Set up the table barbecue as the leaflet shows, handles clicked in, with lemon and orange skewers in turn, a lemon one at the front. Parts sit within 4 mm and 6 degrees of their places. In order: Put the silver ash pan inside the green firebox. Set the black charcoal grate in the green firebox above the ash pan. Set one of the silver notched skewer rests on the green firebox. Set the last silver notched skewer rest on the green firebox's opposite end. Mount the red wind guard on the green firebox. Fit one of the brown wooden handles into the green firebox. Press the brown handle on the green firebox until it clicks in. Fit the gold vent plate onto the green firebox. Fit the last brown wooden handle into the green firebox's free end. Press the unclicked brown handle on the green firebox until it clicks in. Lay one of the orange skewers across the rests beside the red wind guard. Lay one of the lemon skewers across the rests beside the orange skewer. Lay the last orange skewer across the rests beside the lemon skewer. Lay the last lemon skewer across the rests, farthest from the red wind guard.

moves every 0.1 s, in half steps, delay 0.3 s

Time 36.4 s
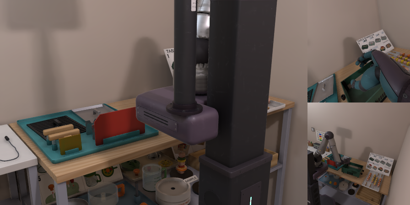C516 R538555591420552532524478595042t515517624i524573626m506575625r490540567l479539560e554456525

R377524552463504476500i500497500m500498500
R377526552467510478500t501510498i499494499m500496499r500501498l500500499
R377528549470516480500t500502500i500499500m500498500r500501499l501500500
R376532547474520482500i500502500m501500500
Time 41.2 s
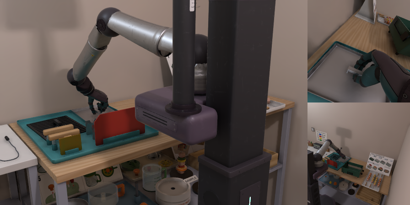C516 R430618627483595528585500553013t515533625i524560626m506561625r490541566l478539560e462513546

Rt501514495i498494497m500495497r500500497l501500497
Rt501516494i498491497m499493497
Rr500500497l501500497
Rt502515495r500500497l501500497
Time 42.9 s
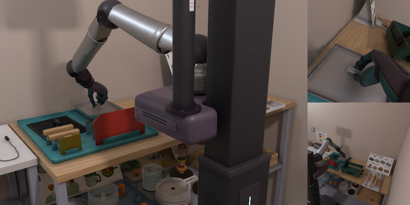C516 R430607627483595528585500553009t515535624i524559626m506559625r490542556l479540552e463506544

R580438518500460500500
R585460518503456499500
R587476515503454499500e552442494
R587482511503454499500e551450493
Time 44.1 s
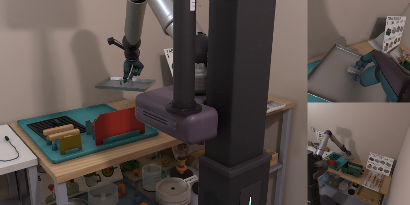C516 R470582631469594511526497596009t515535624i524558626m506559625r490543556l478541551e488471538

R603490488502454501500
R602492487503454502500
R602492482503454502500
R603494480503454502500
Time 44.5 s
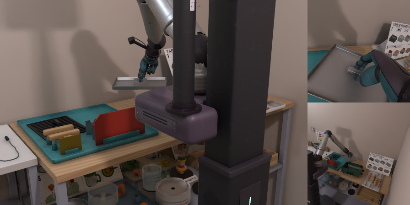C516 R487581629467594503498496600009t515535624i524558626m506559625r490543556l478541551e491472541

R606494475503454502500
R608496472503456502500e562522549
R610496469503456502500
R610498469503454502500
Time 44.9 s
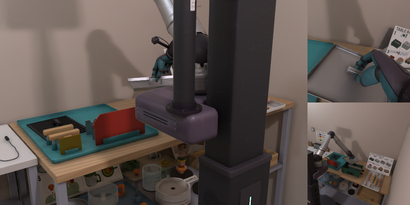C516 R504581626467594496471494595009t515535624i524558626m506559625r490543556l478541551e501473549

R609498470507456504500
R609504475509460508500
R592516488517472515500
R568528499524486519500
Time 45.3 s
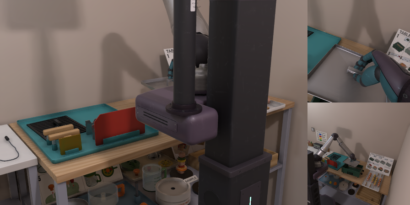C516 R524581621468594490446491584009t515535624i524558626m506559625r490543556l478541551e513477557

R537536504520496517500
R515536502513500510500e530538528
R503524499
hold
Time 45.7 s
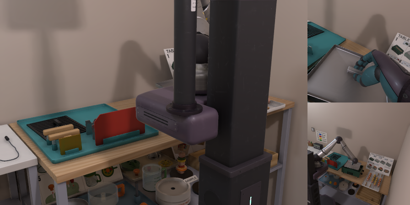C516 R537585620460592496438476574009t515535624i524558626m506559625r490543556l478541551e528484565

hold
hold
hold
hold
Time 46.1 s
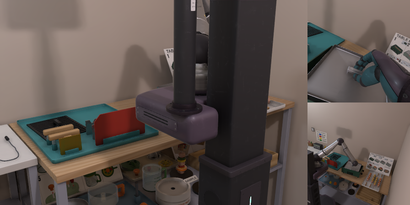C516 R537589620459591498438474574009t515535624i524558626m506559625r490543556l478541551e529487567

R498496496
hold
Rt503514495l500501500
hold
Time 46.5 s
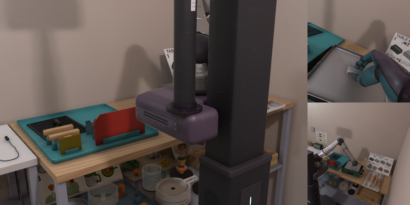C516 R537589620459591498438474574009t515535624i524558626m506559625r490543556l478541551e529487567

hold
R500498496502502504500
R500502496503504507500
R500520496503506507500
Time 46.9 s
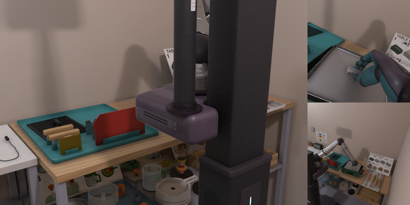C516 R537589620459591498438474574009t515534624i524558626m506559625r490543556l478542551e529487567

R501538498
R500556496503502502500
R502560497502500501500
R504554493500500500500
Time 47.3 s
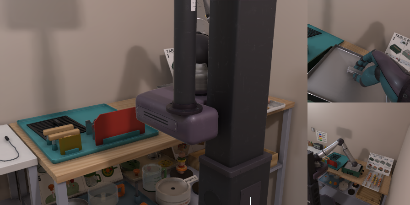C516 R537591620456590500441471575009t515534624i524558626m506559625r490543556l478542551e530488567

R504544493497500498500
R500534496492502490500e484524511
R496532502483500485500
R491528506477500479500
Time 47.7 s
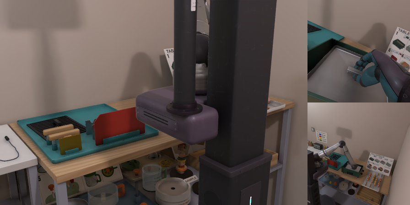C516 R537602620456590500441471575009t515534624i524558626m506559625r490543556l478542551e533495571

R490528508476500478500
R491520506479500480500
R494512506485500486500
hold
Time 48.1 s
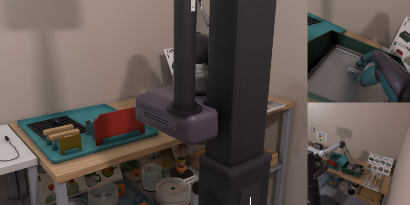C516 R537608620464593491439484578009t515534624i524558626m506559625r490543556l478542551e529499573

hold
R499498497
hold
hold
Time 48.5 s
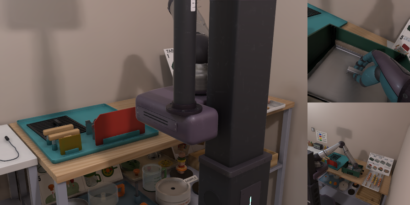C516 R536611621471594483438495579009t515534624i524558626m506559625r490543556l478542551e524500573

R499500497t501507498i499496498m500497498
Rt501500500i500500501m500499500
Rt500498500i500502500m500502500
Rt500496500i500504500m500504500
Rt500493500i500509499m500508500r500499502l500499501
R499498497r500498506l501497503
Rt500497500i500504500m500504500r500498506l500499504
Rr500499503l501499503
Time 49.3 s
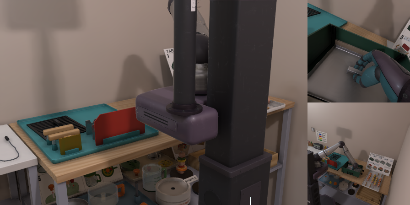C516 R536611621471594483438495579016t515531624i524562626m506562625r490543556l478542551e523500573

Rr500500504l500501504
Rr500500504l501499504
Rl501499504
Rr500500502
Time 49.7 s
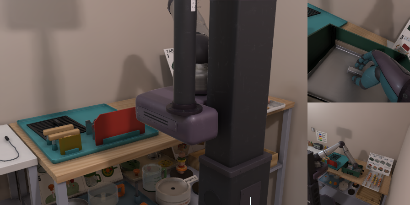C516 R536611621471594483438495579026t515527624i524567626m506567625r490540562l478540555e523500573

Rl500500501
hold
R501490498
R501478498
R501450498
R499420497e482450475
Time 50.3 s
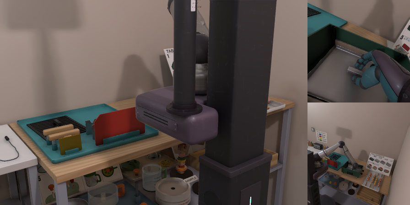C516 R536611621471594483438495579026t515527624i524567626m506567625r490540566l479539559e523500573

R493394496498502499500t500499500
R479384492498506499500
R454396484497516498500
R421422473497526498500e432418426
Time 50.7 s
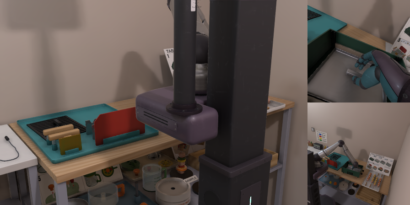C516 R536604621471594483438495579026t515527624i524567626m506567625r490540566l479539559e522495571

R394452466494536499500e418428420
R380474463492540498500e416436414
R377486460492542498500e423444411
R377492460493542496500e428450410
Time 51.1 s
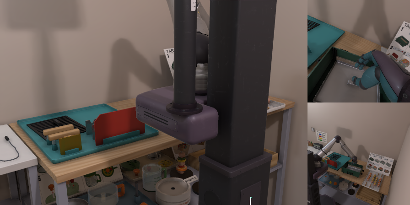C516 R527585618470594485447497585027t515526624i524567626m506567625r490540566l479539559e511478557

R377496460495542497500e434458411
R375500464495542497500e441466413
R375504464495540497500e445476417
R374508466495540497500
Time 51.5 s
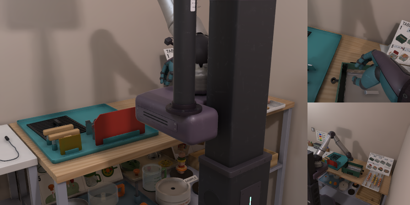C516 R507582613468594488468502595027t515526624i524567626m506567625r490540566l479539559e500470546

R374508466497540498500
R374512466498540496500
R374512468498540496500
R376514469496540495500
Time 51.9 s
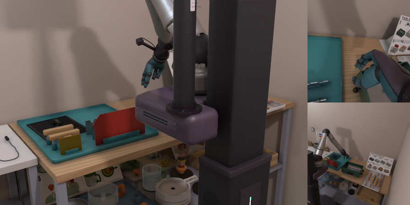C516 R485583607468594493493505600027t515526624i524567626m506568625r490540566l479539559e490465531

R375516471498538496500
R377516472498538496500
R375520471498538496500e461530507
R377522472495538497500e453542509
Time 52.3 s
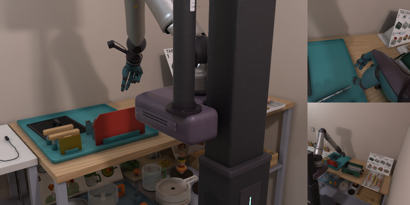C516 R462585602469595499517507598027t515526624i524567626m506568625r490540566l479539559e483465522

R377524472495538497500
R376526474496536495500
R376528474496536495500
R377530475496536495500
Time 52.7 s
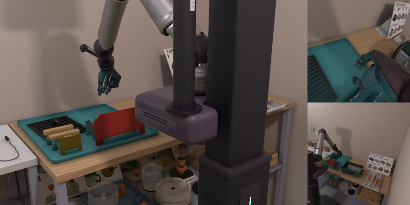C516 R440589598471596504540508591027t515526624i524567626m506568625r490540566l479539559e478469523

R377532475496534495500
R379536476496534495500e437614530
R391548479498530496500e442628538
R412564484498526496500e452636537
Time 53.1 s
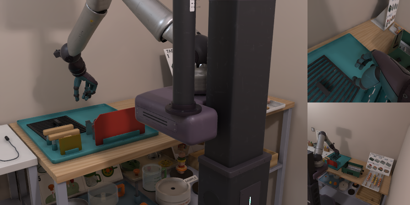C516 R418594593475597508560509580027t515526624i524567626m506568625r490540566l479539559e466482525

R441570490498518499500e465622528
R470560496
R491538499501504503500
R500518500
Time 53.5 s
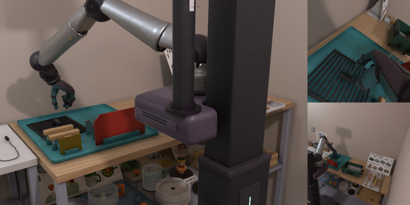C516 R398602589480598510574508567027t515526624i524567626m506568625r490540566l479539559e456503530

hold
hold
R503498499
hold
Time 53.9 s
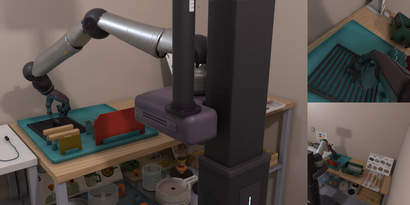C516 R394611589481598510577509563027t515526624i524567626m506568625r490540566l479539559e453514532

R504502500
R503510502
R503524502
R503538502
R503542502
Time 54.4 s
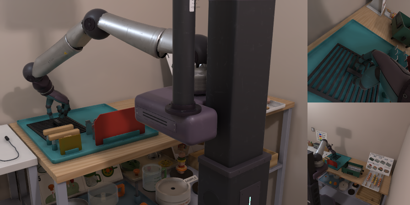C516 R394612589480597511577509563027t515526624i524567626m506568625r490540566l479539559e453514532

R503538499
R503524499
hold
hold
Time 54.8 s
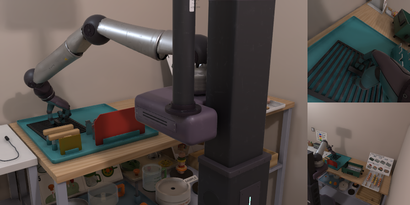C516 R394618590480598510577509563027t515526624i524567626m506568625r490540566l479539559e453519533

Rm500501501
Rt500504500i500495500m500497501
hold
R501502498i500494500m500497501
Rt500503501i500494500m500496501
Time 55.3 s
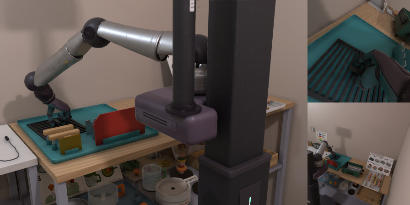C516 R394620590480597511577509563026t515526624i524567626m506567624r490540566l479539559e452521533

Rt500503501i500494500m500496501
Rt500504500i500494500m500496501
Rt500506499i500494499m500496500
Rt500506499i500499499m500496500
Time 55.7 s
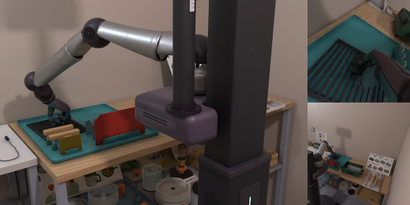C516 R394620590480597511577508563015t515530625i524559626m506561625r490540566l479539559e452521533

Rt500501499m500496500
Rm500496501
Rt500499500m500497501
Rt500505499i499497499m500501500
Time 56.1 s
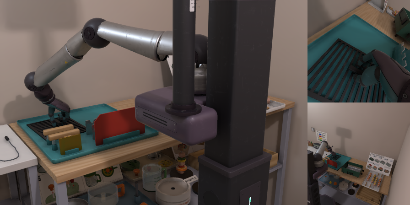C516 R394620590480597511577509563008t515534625i524557626m506555624r490540566l479539559e452521533

Rt501513496i499494498m500499498r500500498l500500498
Rt502519494i498491497m499496497r500500497l501500497
Rt502518494i498491497m499494497r500500497
Rt501513496i498492497m499496499r500500497l501501497
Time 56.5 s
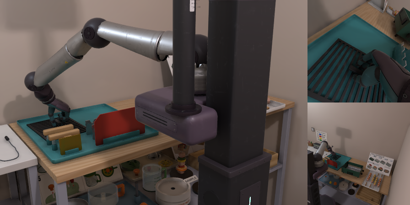C516 R394620590480597511577509563007t515534624i524557625m506553624r490540566l479539559e452521533

Rt500509497i499493497m500498499r500500497
Rm500499500r500500497l500500498
Ri499493498r500500497l500500498
Rl500500498
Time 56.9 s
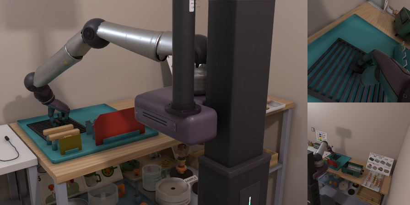C516 R393621589480597510577509563002t516537623i523557625m506552623r490540562l479540556e452521533

R504490500r500501497l500501498
R504476500t500511496
R503450499t500513496i498492497m500498499l500501499
R500414500t501514495i498490496m500496498r499501499l500501499
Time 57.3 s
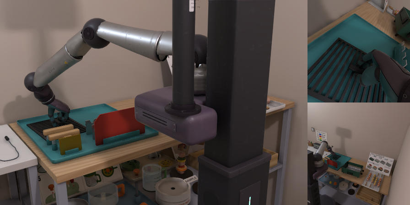C516 R393621589480597510577509563002t515537624i524557625m506551623r490540559l479540553e452521533

R502384501502498501500t502515495m500495497e514424492
R511364502503496499500t503515495i498489496m500493497r500501499l500501499e520410491
R530368509501490498500r500501499e533398492
R558384521501478498500e550384498
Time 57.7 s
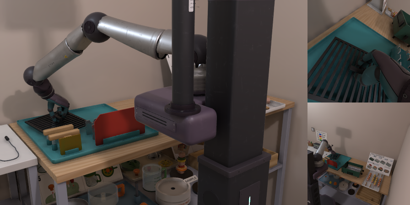C516 R393613589480597510577509563002t514538623i524556625m506553624r490542557l478541551e453516533

R587414534501468498500t505516495i499493498
R610440543501460498500
R619460544502458497500t504516494m499493496r500501500
R624470542502456497500
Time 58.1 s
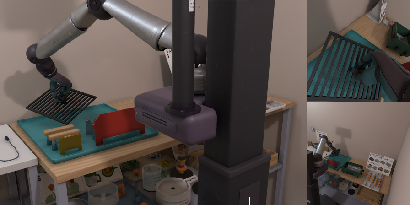C516 R401591593480597509569508572000t513539624i523553624m506551624r490542556l478542551e462493532

R624472542504456498500
R627472542504456498500e578434503
R628474540504456498500
R628476535504456498500
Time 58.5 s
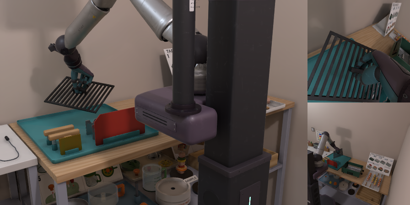C516 R419586599479598505551506586000t514539624i524553625m506552624r490543556l478542551e474480534

R629478534504456498500
R631480530503458499500
R631482528504458500500
R631482528504460500500t505516494
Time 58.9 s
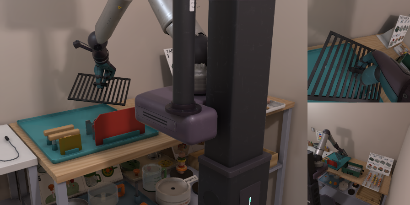C516 R444583607480598501523504597000t514539624i524553625m506552624r490543556l478542551e492466534

R630484525504458500500
R632484526504460500500
R633486524504460500500
R634490522504460500500
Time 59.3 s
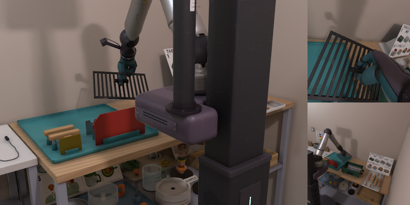C516 R464581611480598498500502600000t514538624i524553625m506552624r490543556l478542551e501462535

R632492517503458502500i498492497m500496498
R634496514503458502500e551512531
R631496511503460502500
R630498509503460502500m499494496
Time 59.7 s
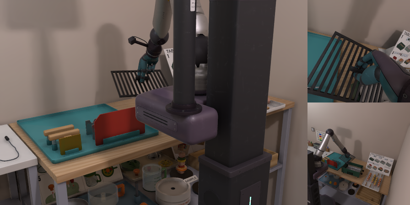C516 R487580616481598495476500597000t515538624i524554625m506550624r490543556l478542551e514460538

R630500506503460502500
R632502505502460504500
R623504509509466508500
R605504517518476516500
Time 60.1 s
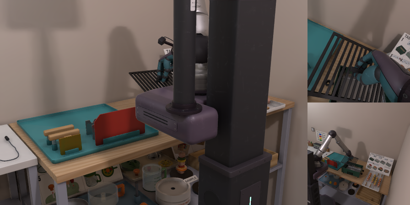C516 R510580618481598492452498588000t515538624i524554625m507551624r490543556l478542551e524462543

R576512521526488523500
R550524521529498525500
R531534514526502523500
R517538506518502516500
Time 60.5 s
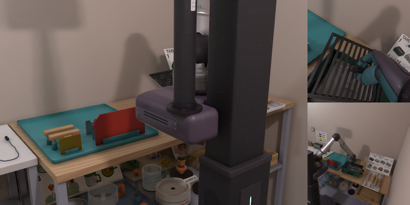C516 R530582620477597495436489577000t514538624i524554625m506551623r490543556l478542551e536468551

R508528498
R503512495505500503500t505517493m499495497
hold
hold
